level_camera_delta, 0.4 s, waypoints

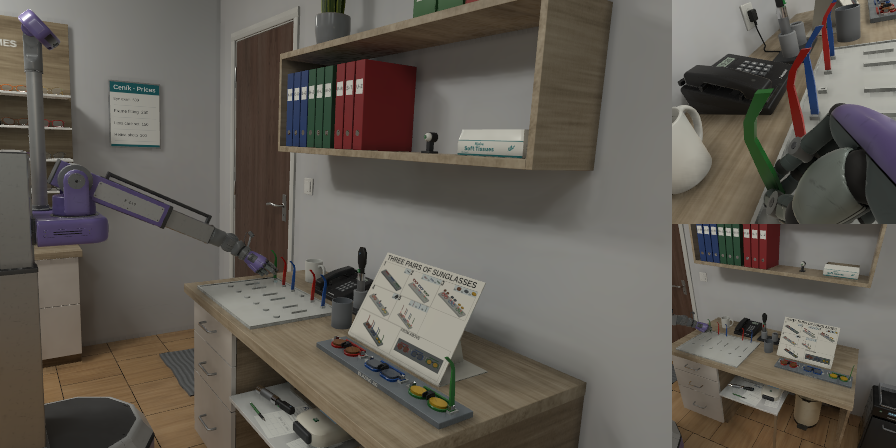R -248 557 2191, 64 63 45, 55 4 -84, 1, tips 15 38 122, 24 54 121, 6 55 123, -8 28 65, -16 31 57. Base. Camera 618, 1 15 99, 100 -4 0

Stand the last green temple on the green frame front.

R483464404499501500499t501511496i499494498m500495498r500500499l501500500 B500499500
